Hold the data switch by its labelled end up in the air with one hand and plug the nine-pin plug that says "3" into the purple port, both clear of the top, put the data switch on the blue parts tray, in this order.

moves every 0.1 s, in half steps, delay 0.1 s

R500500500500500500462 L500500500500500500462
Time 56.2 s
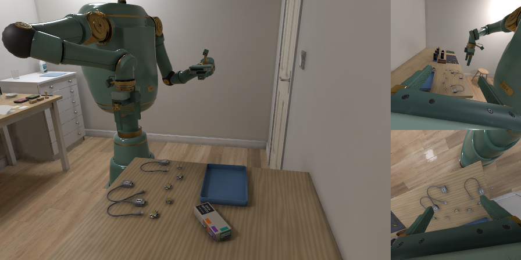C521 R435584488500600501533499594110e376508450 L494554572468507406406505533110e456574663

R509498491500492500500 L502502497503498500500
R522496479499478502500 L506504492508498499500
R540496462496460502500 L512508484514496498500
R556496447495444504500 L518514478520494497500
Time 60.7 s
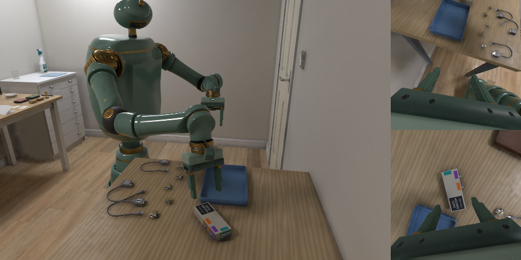C521 R505619424509598482411500455072e432574459 L514610548494579439400499508072e508583651

R500532500e495542486 L497532500e520534502
R500520500498500499500e495532486 L500520500e519524501
Re496514492 L499508502e513508502
R497498500 Le506498502
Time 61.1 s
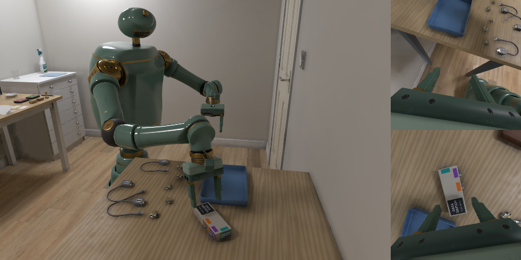C521 R505625424509598481411500455072e431581456 L514616548495579439400500508072e512588652

hold
R499502502
hold
hold
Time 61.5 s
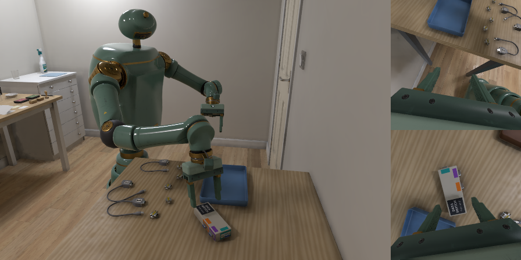C521 R505624424509598481411500455072e431581456 L514616548494579439400499508072e512588652

R500508503
R501520506
R502534504
R504542498501500498500
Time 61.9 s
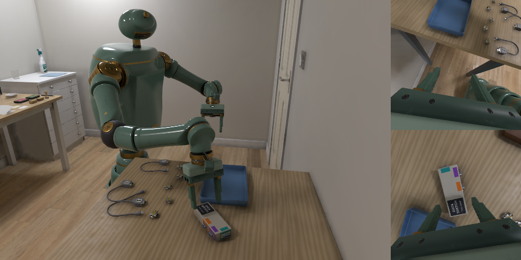C521 R505627424509598481411500455072e431582457 L514616548494579439400499508072e512588652

R503544492
R503542492
R504532495
R501522496498500499500
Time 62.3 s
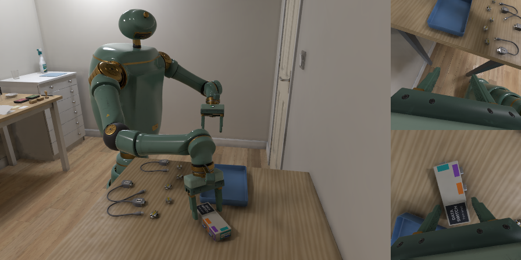C521 R506637423510598482411500455072e433585459 L514616548494579439400499508072e512588652

R500512497
hold
hold
hold
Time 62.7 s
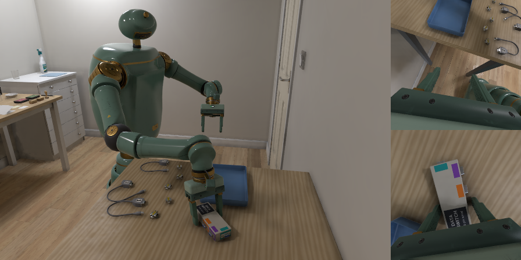C521 R506639423510598482411501455072e433585459 L514616548494579439400499508072e512588652

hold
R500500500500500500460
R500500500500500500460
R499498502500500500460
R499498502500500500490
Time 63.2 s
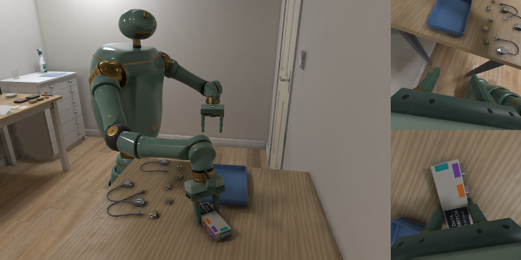C521 R506639423510598482411500455052e433585459 L514616548494579439400499508072e512588652

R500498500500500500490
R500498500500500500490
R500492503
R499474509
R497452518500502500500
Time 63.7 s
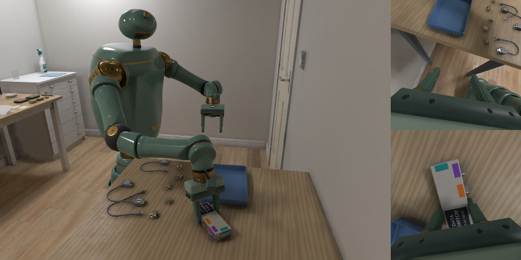C521 R506638423510598482411500455052e433585459 L514616548494579439400499508072e512588652

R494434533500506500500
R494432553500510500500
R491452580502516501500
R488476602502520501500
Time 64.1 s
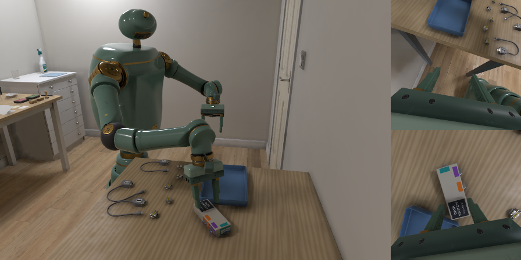C521 R506625431510598480409501460053e429583456 L514616548494579439400499508072e512588652

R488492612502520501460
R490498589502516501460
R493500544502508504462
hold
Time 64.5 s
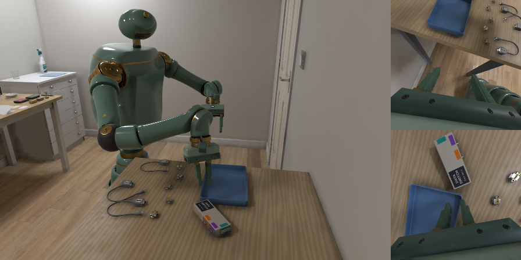C521 R503623451507598479404501471000e428584457 L514616548494579439400499508072e512588652

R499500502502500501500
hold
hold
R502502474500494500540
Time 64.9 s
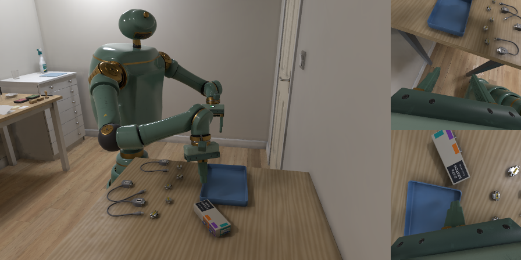C521 R503623451506598480404500471000e428584457 L514616548494579439400499508072e512588652

R505504445500488500540
R507508419500482500540
R508510407500478500539
R505508415500478500500
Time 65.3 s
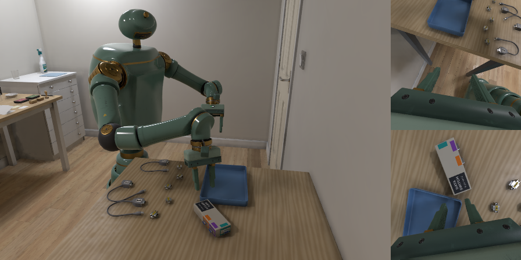C521 R505625439507598481407500462056e429583457 L514616548494579439400499508072e512588652

R503504438498484499500
R502502467
hold
hold
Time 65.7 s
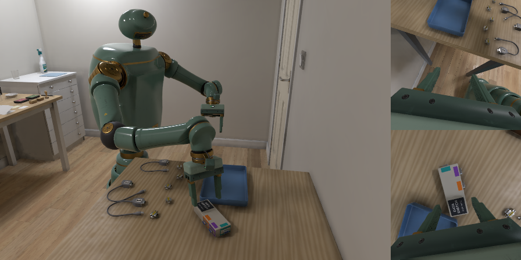C521 R505626428509598482411500454072e431582457 L514616548494579439400499508072e512588652

hold
R500514497
R502530494500498500500
R504544491
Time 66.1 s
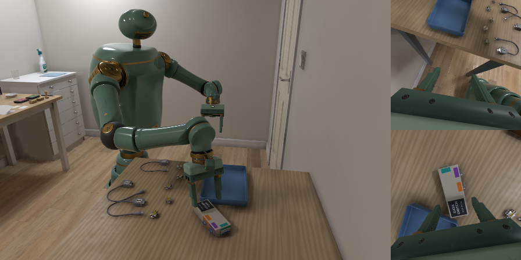C521 R506628427509598482411500454072e431583457 L514616548494579439400499508072e512588652

R505546489
R503538492
R501526496
R501512498
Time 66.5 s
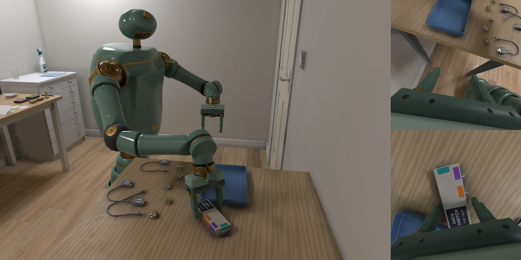C521 R507637425509598482412500453072e432585459 L514616548494579439400499508072e512588652

hold
R500498500
hold
hold
hold
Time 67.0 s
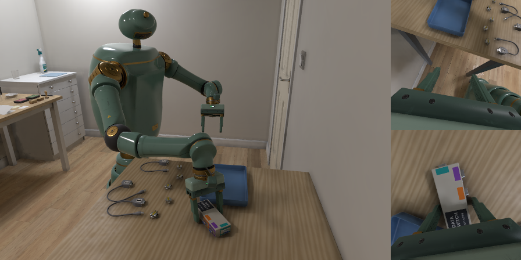C521 R507638425510598482412500453072e433585459 L514616548494579439400499508072e512588652

hold
R499498502
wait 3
R498498499500500500460
R500498500500500500460
R499498502500500500460
R499500502500500500490
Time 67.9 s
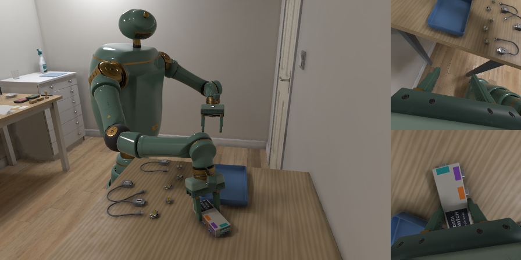C521 R507638425509598482412500453052e432586459 L514616548494579439400499508072e512588652

R499500502500500500490
R500500500500500500490
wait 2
R497488500
R497470500
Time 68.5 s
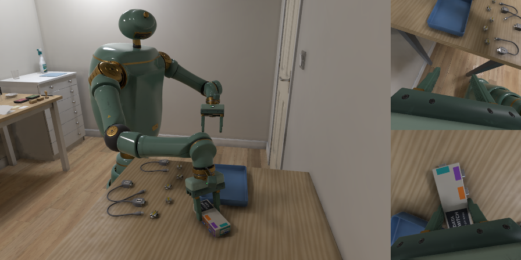C521 R507638425509598482412500453052e432585459 L514616548494579439400499508072e512588652

R499446504
R500424510
R497424532500506500500
R493442564500514500500
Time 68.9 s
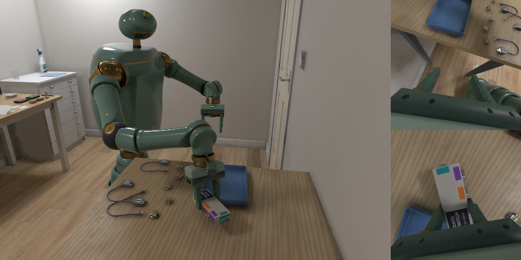C521 R506625428509598481411500455052e431582456 L514616548494579439400499508072e512588652

R490466589500518500500
R488486602502520501500
R485498605502520501500
R487500607502520501500
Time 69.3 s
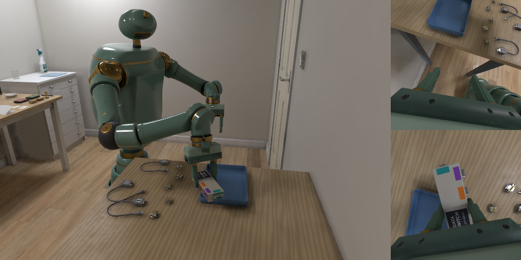C521 R504620448507598480405500467052e429582456 L514616548494579439400499508072e512588652

R488500605502520501500
R489500608502522501500
R488500605502522501500
R487498607502522501500
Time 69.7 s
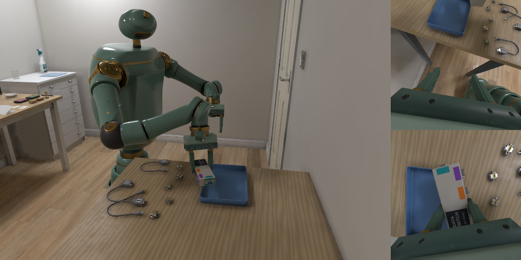C521 R501621469504598479402500482052e432581456 L514616548494579439400499508072e512588652

R487498607502520501500e538492513
R487498607500520500500
R487504607500522500500
R488508605502522501500
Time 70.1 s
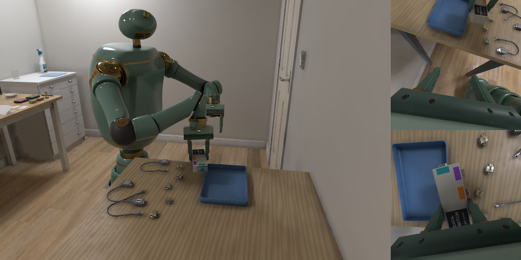C521 R499621491501598478400500498052e441579459 L514616548494579439400499508072e512588652

R490520589502518501500
R492536563500512500500
R493544537500506500500e507538525
R496538519
